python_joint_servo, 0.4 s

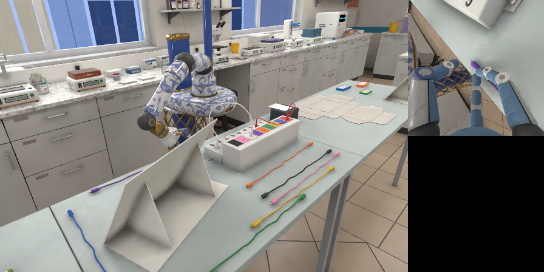R joints 53 73 -22 61 36 95 9, 322 -357 32, -1 70 -71, 0 -71 -70, 24, tips 0 -44 147, 7 4 147, -7 5 148. Torso joints 583. Base. Camera 1217 -991 593, -69 58 -42, 66 75 -4
arm.servo_j([0.916, 1.270, -0.392, 1.068, 0.628, 1.656, 0.163])
arm.gripper.move(0.024)
arm.move_thumb(0.000, -0.044, 0.147)
arm.move_index(0.007, 0.004, 0.147)
arm.move_middle(-0.007, 0.005, 0.148)
torso.move(0.583)
base.move(0.000, 0.000, 0.000)

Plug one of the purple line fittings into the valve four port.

arm.servo_j([0.936, 1.295, -0.382, 1.024, 0.631, 1.701, 0.171])
arm.gripper.move(0.023)
arm.move_index(0.006, 0.004, 0.146)
arm.move_middle(-0.007, 0.005, 0.147)
